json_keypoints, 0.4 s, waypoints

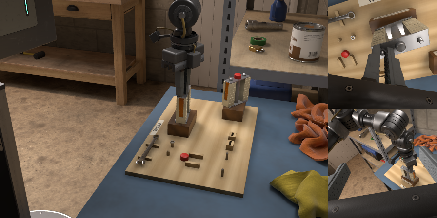R 398 -36 497, 36 90 -23, 91 -40 -15, 110. L 552 190 143, 0 0 -100, 25 97 0, 9. Base. Camera 963 -623 558, -44 77 -46, 87 50 1
{"right": {"points": [355.1, -144.4, 524.5, 339.5, -10.1, 506.2, 457.2, -61.9, 487.3]}, "left": {"points": [552.8, 189.5, 262.8, 556.1, 203.6, 142.8, 548.8, 175.7, 142.8]}, "base": [0.0, 0.0, 0.000]}

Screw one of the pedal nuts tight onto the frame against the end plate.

{"right": {"points": [355.9, -144.7, 525.3, 340.2, -10.4, 507.0, 458.0, -62.2, 488.1]}, "left": {"points": [553.6, 189.2, 263.5, 562.8, 192.8, 143.4, 544.0, 186.0, 143.5]}, "base": [-0.6, 0.0, 0.000]}
